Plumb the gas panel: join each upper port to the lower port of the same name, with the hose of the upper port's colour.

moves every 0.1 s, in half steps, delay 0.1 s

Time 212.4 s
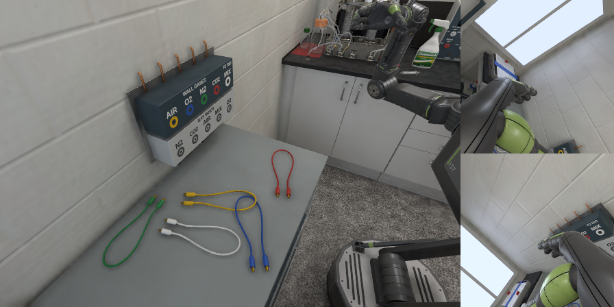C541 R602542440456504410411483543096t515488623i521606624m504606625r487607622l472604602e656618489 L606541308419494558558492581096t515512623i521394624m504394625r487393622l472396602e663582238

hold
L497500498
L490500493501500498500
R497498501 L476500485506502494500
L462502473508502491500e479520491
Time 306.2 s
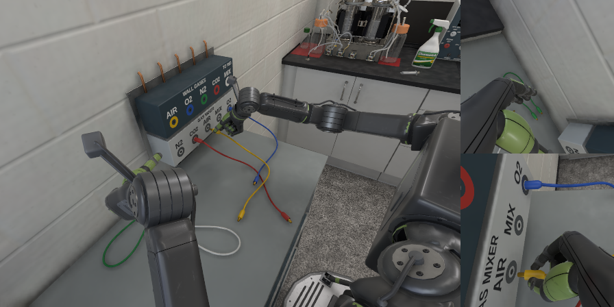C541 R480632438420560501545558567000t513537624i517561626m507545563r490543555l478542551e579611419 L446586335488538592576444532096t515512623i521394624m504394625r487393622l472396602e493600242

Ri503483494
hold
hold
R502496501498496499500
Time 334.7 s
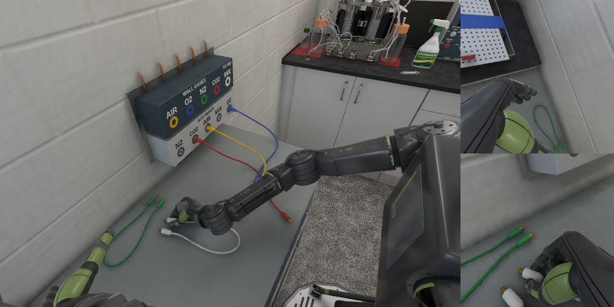C541 R443669363429570492488500599003t516534624i518559626m506544571r490540563l479540557e547624377 L438586289470538588568444547096t515512623i521394624m504394625r487393622l472396602e503600209

R503490502t501518494i500480492m500500497l500500498
R504490500t503511497i499487495m500500497r500500497l500500498
Rt504508498i500489497m500500497l500500498
Ri502490497m500500497r500501497l500501498
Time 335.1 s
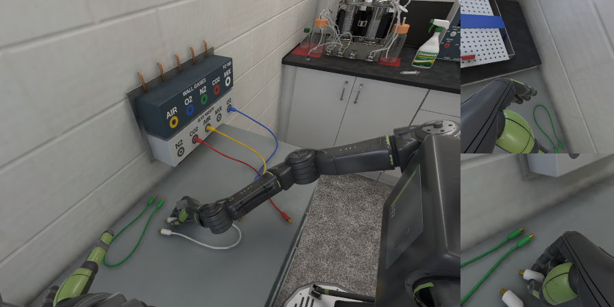C541 R443667363429570491488500599004t514533624i516559626m506544567r490540560l479540554e547624377 L438586289470538588568444547096t515512623i521394624m504394625r487393622l472396602e503600209

Rt503510497m500500497l500501498
Rm500500497r500501498l500501498
Rt502512496i501488495m500501498r500501498
R503492499t502514496i502485495l500501499
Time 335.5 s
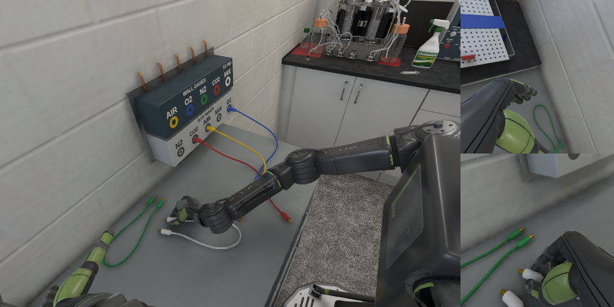C541 R443667363429570492488500599004t516533624i516559626m506544564r490541557l478541552e547624377 L438586289470538588568444547096t515512623i521394624m504394625r487393622l472396602e503600209

R502484501i502485495r500501499
R502472501r499502499
R503466502e495482508
R503470502
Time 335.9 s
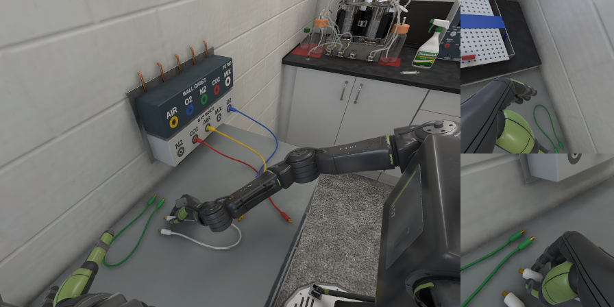C541 R443664363429570491488500599004t516533624i516559626m506545563r490543556l478542551e547622379 L438586289470538588568444547096t515512623i521394624m504394625r487393622l472396602e503600209

R503480502
R502488501
hold
hold
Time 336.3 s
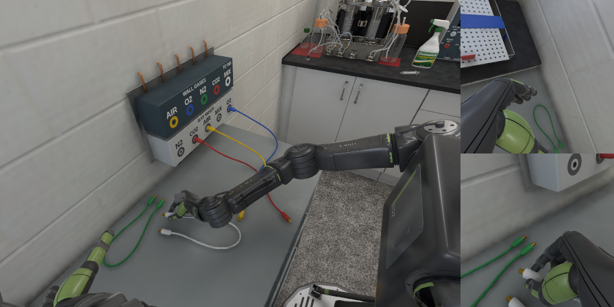C541 R443660363429570492488500599004t516533624i516559626m506545563r489543556l478542551e546620380 L438586289470538588568444547096t515512623i521394624m504394625r487393622l472396602e503600209

hold
R508486498498500503500t502514495
R513472494497502505500t502515495
R520452491495502508500e501488520
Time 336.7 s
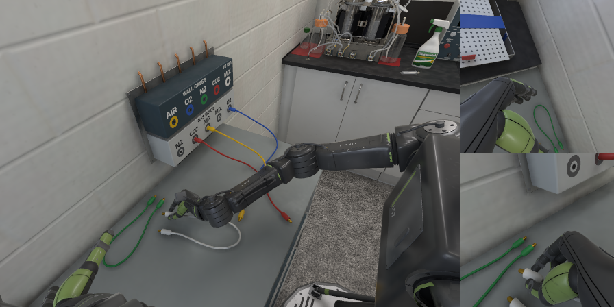C541 R444658363428569491488501599004t516534624i516559626m506545563r489543556l478542551e547620381 L438586289470538588568444547096t515512623i521394624m504394625r487393622l472396602e503600209

R528434487492504512500t502514495i503484494e500476529
R534418484491504513500t502516495i503482493e502476530
R540406483490504515500e505480529
R544402488489500517500t503519493i504480492e509482534
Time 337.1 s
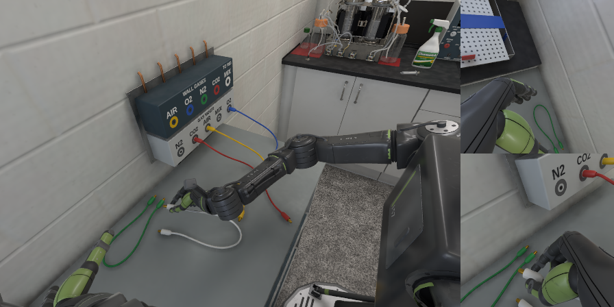C541 R450641359421561489491506599004t516533624i516559626m506545563r489543556l478542551e548616388 L438586289470538588568444547096t515512623i521394624m504394625r487393622l472396602e503600209

R550404496489496517500t503523491i504477490e515482543
R555406507490492515500t504526489i504474487e525482554
R558408516489488514500t505528488i502470485e531484558
R561408520487486516500t507530486i502468483e538484563
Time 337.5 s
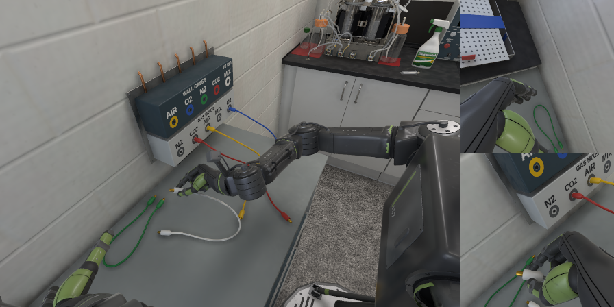C541 R459623359416552482486511598002t513535623i519558626m506545563r489543556l478542551e551613396 L438586289470538588568444547096t515512623i521394624m504394625r487393622l472396602e503600209

R562408521489484517500t509531485e542486560
R562410521489482517500i505469483e544484557
R562410521490482515500t509530486e545480555
R563412524490484515500e547480552
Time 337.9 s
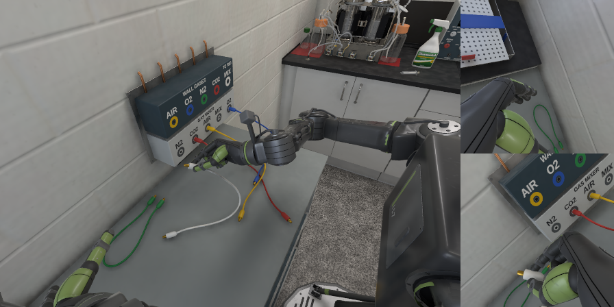C541 R474601364414538466471518594002t514535623i517558626m506545563r489543556l478542551e562608412 L438586289470538588568444547096t515512623i521394624m504394625r487393622l472396602e503600209

R561412523487484516500t508527488i505471486e547480545
R561412523487484516500t507524490i504474488m500500499e548480543
R563414524490484515500t506522491i503478490e549480539
R567418529490486515500t504513496i503486495e554484537
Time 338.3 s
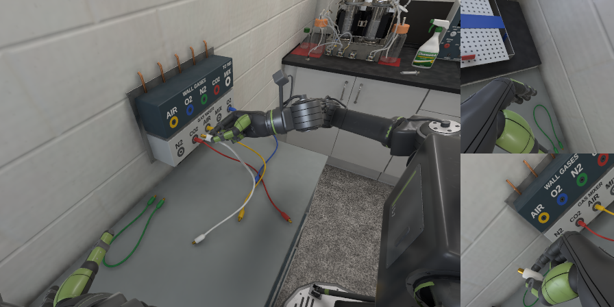C541 R485585367415527455460521589003t517534624i516559626m506545563r489543556l478542551e570605420 L438586289470538588568444547096t515512623i521394624m504394625r487393622l472396602e504600209

R570420536490488515500i500485494e563482538
R573430542490490515500t504515495i497481492e573486538
R576436549491490513500t504514495i500484494
R577440550490492512500t503516494i502484494
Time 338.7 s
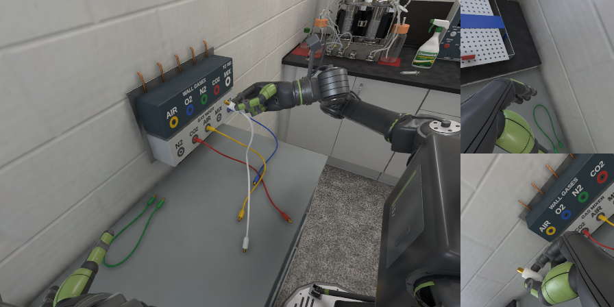C541 R502566376417513446449523583003t518534624i516559626m506545562r489543556l478542551e589601430 L438586289470538588568444547096t515512623i521394624m504394625r487393622l472396602e504600208

R579438551490492512500t502520493i503481492
R577438550491492513500t501514496i502486495
R576440552491492513500
R575444553490494512500e611490509
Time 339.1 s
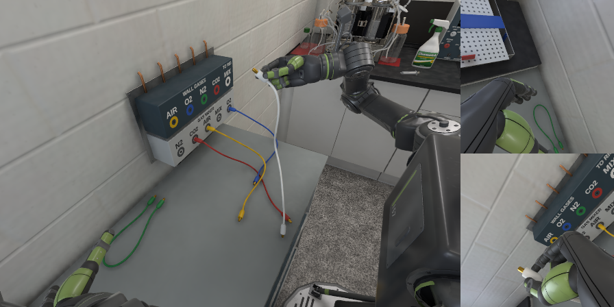C541 R518553387419501441442523578003t518534624i516559626m506545562r489543556l478542551e609600435 L438586289470538588568444547096t515512623i521394624m504394625r487393622l472396602e504600208

R574452555491494511500t501514495e614488500
R565470551493496507500t501518493i503482493
R554490549t502521492i504479491m500500501
R547498545497500501500t501514495i502485494e606480476
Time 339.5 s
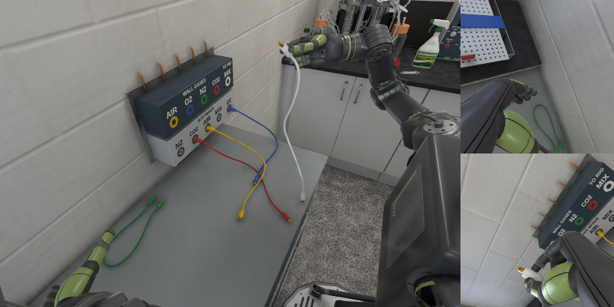C541 R531546397421493439439524576003t518534624i516559626m506545562r489543556l478542551e627598435 L438586289470538588568444547096t515512623i521394624m504394625r487393622l472396602e503600209

R537504536e573496478
R528508530498500499500e524528489
R524512530497502498500e488554497
R524512530t501515495i503483494e481560497
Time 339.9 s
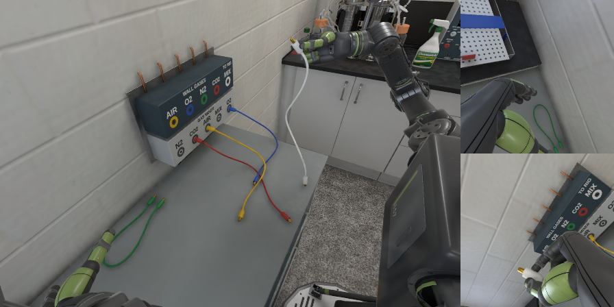C541 R538547405421493439439525575003t518534624i516559625m506545563r489543556l478542551e642598431 L439586289470538588568444547096t515512623i521394624m504394625r487393622l472396602e503600209

R524514532499502497500t502520492i504479491e482554495
R536524544499502494500t502523490i505475489
R548536559498504492500t503526489i505472487
R541552565499508487500t503528487i506469484
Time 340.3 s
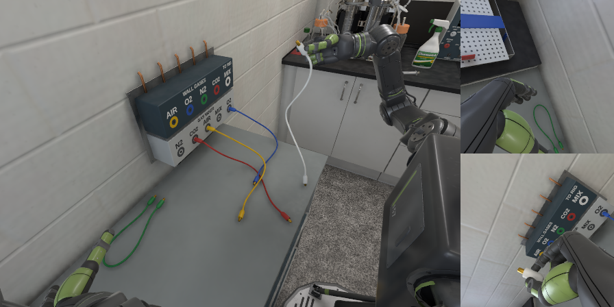C541 R546553415419495441442529576002t517535623i516559625m506545563r489543556l478542551e637615428 L438586289470538588568444547096t515512623i521394624m504394625r487393622l472396602e503600209

R527566558499510483500t503530486i506468483
R507580548500510478500
R494588539499512476500
R486594536500514471500
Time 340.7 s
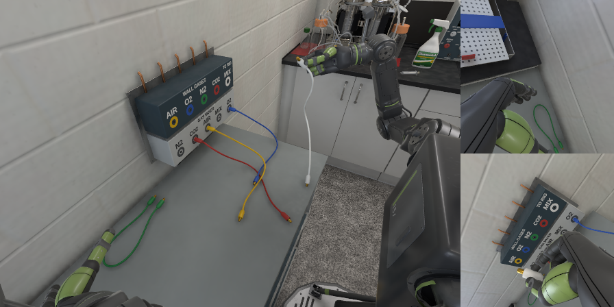C541 R549568426416505446451536579002t517535623i517559626m506545563r489543556l478542551e637623425 L438586290470538588568444547096t515512623i521394624m504394625r487393622l472396602e503600209

R483596534500516471500
R476592534498516473500
R466588530497518475500
R454582527495520475500
